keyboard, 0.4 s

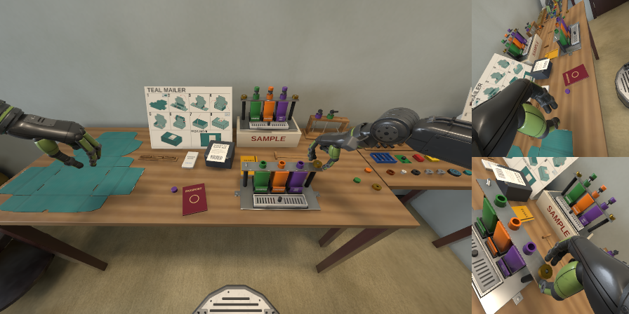R 288 381 388, 0 100 0, -46 0 89, 35, tips 15 22 124, 24 72 126, 6 72 125, -10 41 65, -22 40 59. L -398 293 295, 0 100 0, -88 1 -47, 14, tips 15 -32 124, 23 -61 126, 7 -61 125, -10 -40 66, -21 -39 59. Base. Head 0 43. Camera 531, 0 68 73, 100 0 0

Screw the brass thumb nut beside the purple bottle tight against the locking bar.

R> d1 w1 q35 ring 0 -1 1
